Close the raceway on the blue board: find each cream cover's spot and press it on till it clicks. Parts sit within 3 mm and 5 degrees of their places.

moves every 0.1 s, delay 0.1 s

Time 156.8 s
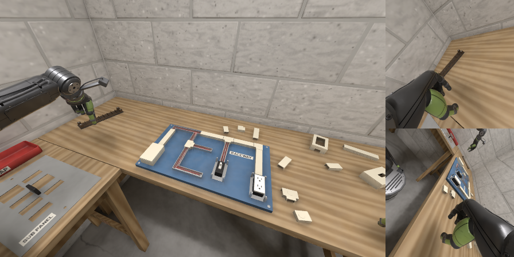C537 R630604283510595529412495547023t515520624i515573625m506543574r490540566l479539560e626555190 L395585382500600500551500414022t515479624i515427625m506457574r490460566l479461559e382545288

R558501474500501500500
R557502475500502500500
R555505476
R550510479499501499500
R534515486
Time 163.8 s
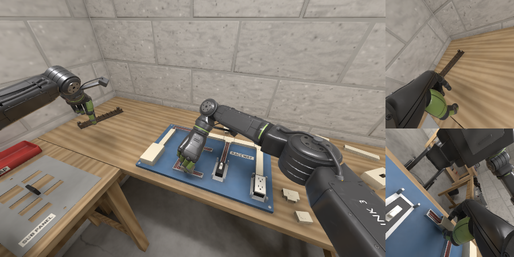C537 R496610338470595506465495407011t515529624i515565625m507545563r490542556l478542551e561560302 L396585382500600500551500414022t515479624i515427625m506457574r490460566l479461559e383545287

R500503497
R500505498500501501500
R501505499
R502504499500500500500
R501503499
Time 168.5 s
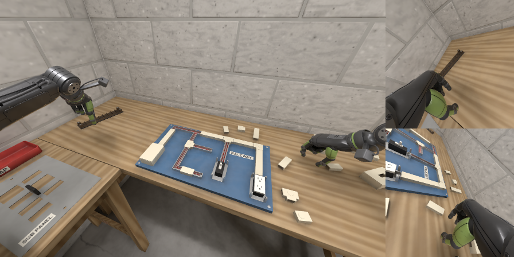C537 R619607344503600507460495591023t515520624i515574625m507544574r490540566l478539559e630551245 L395585382500600500551500414022t515479624i515427625m506457574r490460566l479461559e382545288

R560503503499533502500e500496497
R554506503499530502500
R538510502500521502500
R520513501500511501500
R507509500500505500500
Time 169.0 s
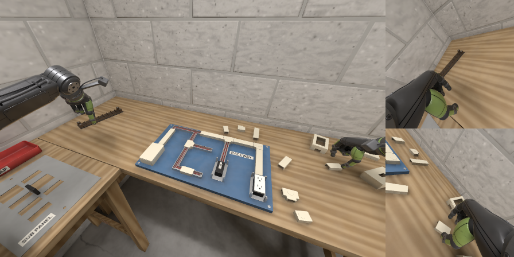C537 R643610345501600505503495600023t515520624i515574625m507544574r490540566l478539559e630551245 L395585382500600500551500414022t515479624i515427625m506457574r490460566l479461559e382545288

hold
R499499499
hold
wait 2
R499499500
R498499500
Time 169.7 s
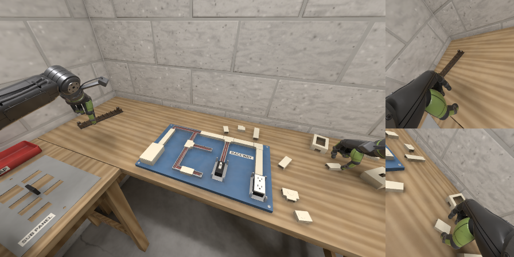C537 R644612345501600505505495600023t515520624i515574625m507544574r490540566l478539559e630552245 L395585382500600500551500414022t515479624i515427625m506457574r490460566l479461559e382545288

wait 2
R500499499
hold
R500502499
R500506499501500500500
R500509499
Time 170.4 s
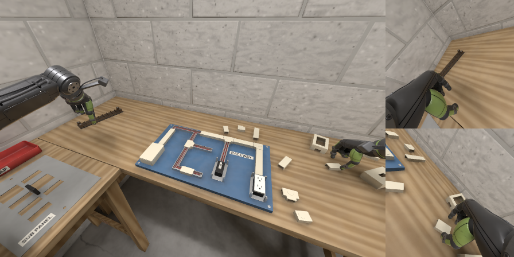C537 R643613345501600505505495600023t515520624i515574625m507544574r490540566l478539559e630552246 L395585382500600500551500414022t515479624i515427625m506457574r490460566l479461559e382545288

R500511499
R500510499t500504500i500496500
R500507499
R500503499t500504500i500496500
Rt500504500i500496500
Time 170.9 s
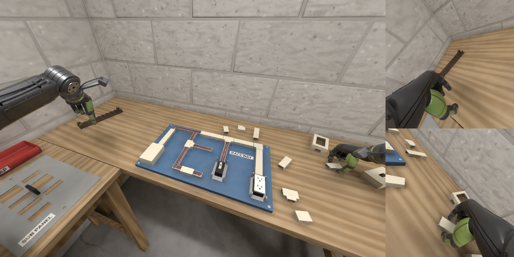C537 R644618345501600505505495600019t515523624i515571625m507544574r490540566l478539559e630554246 L395585382500600500551500414022t515479624i515427625m506457574r490460566l479461559e382545288

Ri500496500
Rt500503500i500496500
Rt500503500i500496500
Rt500504500i500496500
Rt500502500i500498500
Rt500506498i501494498m500500499r500501499l501501499
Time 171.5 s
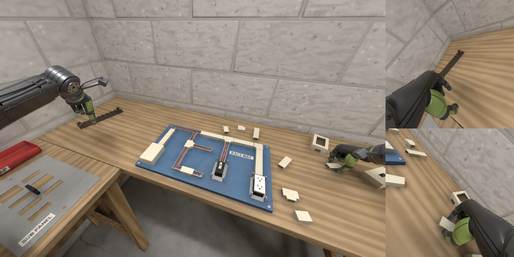C537 R644618345501600506505494600012t515527625i515566626m507544574r490540566l478539559e630554246 L395585382500600500551500414022t515479624i515427625m506457574r490460566l479461559e382545288

Rt501510497i502490497m500500497r500500497l501501497
R499493499t501511497i502489497
R499482499t501512497i501489497m500500497r500500497
R489470501m500500497r500500497l500500498
R472464504500502500500m500500497l500500498
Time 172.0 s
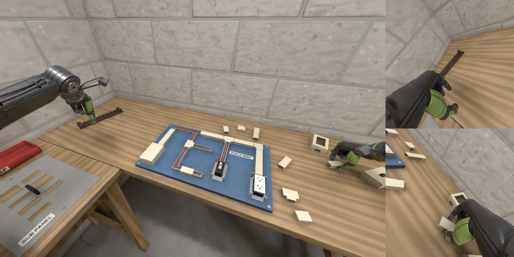C537 R642612346501600506505494600011t515528624i515564625m507544570r490540562l479540556e630552245 L395585382500600500551500414022t515479624i515427625m506457574r490460566l479461559e382545288

R455469507500503499500m500500497r500500497l500501498e498483502
R443482509500504499500e496485508
R437493510500504500500m500500497r500501497l500501498e493486516
R434498511500504501500
R435498511500504501500m500500497r500501498l500501498
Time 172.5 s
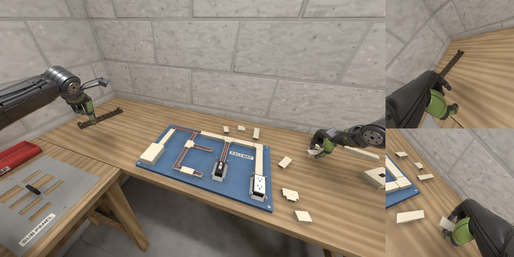C537 R616604351502600506511494599011t515528624i515564625m507544566r490541558l478541553e628546248 L395585382500600500551500414022t515479624i515427625m506457574r490460566l479461559e382545288

R435499510500505501500
R435499510500505501500e480491536
R435499511500505500500m500501499r499501499l500500499e475489539
R435499511500504500500e470490541
R435500510500504501500e466493541
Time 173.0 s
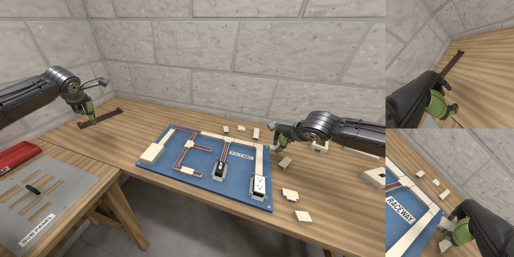C537 R577603358503600506520494598011t515528624i515564625m507545563r490542556l478542551e616540270 L395585382500600500551500414022t515479624i515427625m506457574r490460566l479461559e382545288

R435499510500505501500
R436498510500505500500
R437499510500504500500e453498537
R437499510500504500500e449499534
R436499511500504501500e445499530
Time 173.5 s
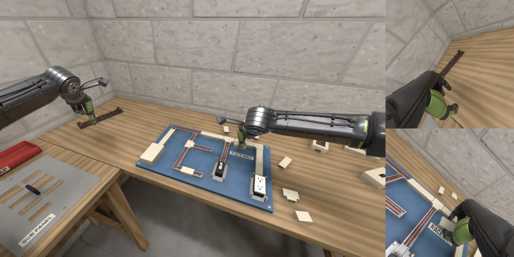C537 R546604363503600505527494596011t515528624i515564625m507545563r490542556l478542551e599538286 L395585382500600500551500414022t515479624i515427625m506457574r490460566l479461559e383545287

R436499511501504501500
R438501510501504500500
R440503509500504500500
R453508507500503500500e449511511
R473515503501502500500e467514507
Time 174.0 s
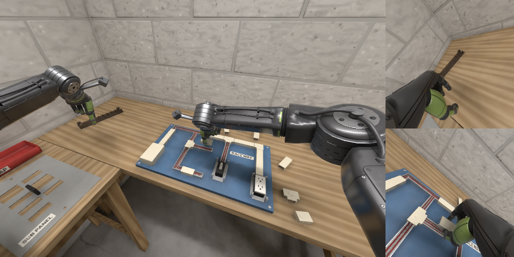C537 R512605370503600505534495594011t515528624i515564625m507545563r490542556l478542551e568541299 L396585382500600500551500414022t515479624i515427625m506457574r490460566l479461559e383545287

R489514501e485515504
Re495510502
hold
hold
hold
